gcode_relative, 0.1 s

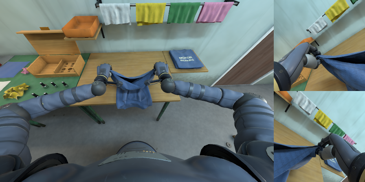R 600 -157 1013, 65 0 -76, 76 0 65, 0, tips 16 43 122, 21 58 125, 4 56 124, -12 53 122, -28 55 109. L 600 154 1013, 65 0 -76, -76 0 -65, 0, tips 16 -43 122, 20 -58 125, 4 -58 124, -12 -54 122, -28 -56 109. Base. Head -3 55. Camera 119 -4 1445, 58 -3 -81, -5 -100 0

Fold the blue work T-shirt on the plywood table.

T1 G91 G1 X0.0 Y0.0 Z0.0 A0.0 B0.0 C0.0 S0.6
M100 (base) 24.8 0.0 0.0
